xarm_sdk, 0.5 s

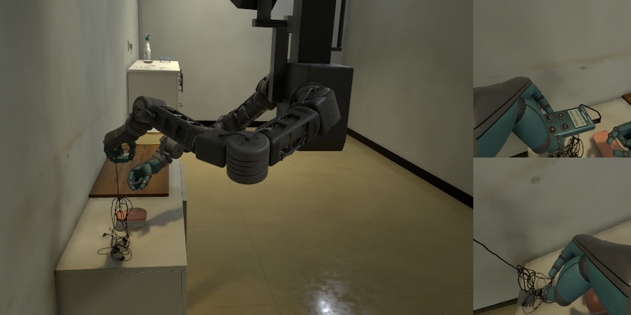R 566 -73 170, 8 88 -47, 95 -21 -23, 6, tips 15 32 123, 16 63 124, 6 43 74, -10 40 65. L 600 90 330, -6 -50 -87, -100 1 6, 25, tips 14 -20 124, 14 -75 125, 6 -45 63, -10 -43 55. Base. Camera 452 1412 715, -15 -95 -28, -99 15 4
right.set_servo_cartesian([565.6, -73.1, 169.9, -153.5, -58.4, 54.3])
right.set_gripper_position(51)
right.move_thumb(15.3, 32.2, 123.3)
right.move_index(15.8, 62.7, 123.8)
right.move_middle(6.3, 43.3, 73.7)
right.move_ring(-10.0, 40.1, 65.5)
left.set_servo_cartesian([600.1, 89.6, 330.0, 176.1, -29.8, -88.9])
left.set_gripper_position(218)
left.move_thumb(14.1, -20.3, 124.3)
left.move_index(13.9, -75.0, 125.3)
left.move_middle(6.3, -44.8, 63.0)
left.move_ring(-9.9, -42.9, 55.2)
base.move(0.0, 0.0, 0.0)

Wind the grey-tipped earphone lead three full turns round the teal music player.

right.set_servo_cartesian([590.7, -17.0, 159.7, -129.6, -55.2, 36.5])
right.set_gripper_position(91)
right.move_thumb(14.6, 28.8, 124.1)
right.move_index(15.3, 65.1, 125.8)
right.move_middle(6.3, 43.3, 74.8)
right.move_ring(-10.0, 40.3, 65.8)
left.set_servo_cartesian([599.9, 89.4, 330.4, 176.1, -29.9, -88.9])
left.set_gripper_position(86)
left.move_thumb(16.1, -46.4, 117.3)
left.move_index(18.0, -48.1, 118.3)
left.move_middle(6.3, -44.9, 63.1)
left.move_ring(-9.9, -42.1, 55.8)
base.move(0.0, 0.1, 0.0)
